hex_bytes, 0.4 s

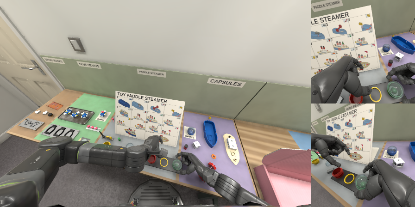R 121 628 162, -75 67 4, 6 0 100, 40, tips 15 9 125, 15 84 126, 6 43 73, -10 40 64, -22 40 57. L 30 580 222, 44 90 -2, -5 0 -100, 40, tips 15 -9 124, 15 -84 125, 7 -44 74, -10 -41 66, -21 -39 60. Base. Head -1 46. Camera 677, 0 72 70, 100 0 0

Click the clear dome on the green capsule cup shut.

90A75E70C8008008009498008008008008008008008008008007FD80E80D7F9813800800800800800800956800800800800800800800800800800800800800800800800800800800800
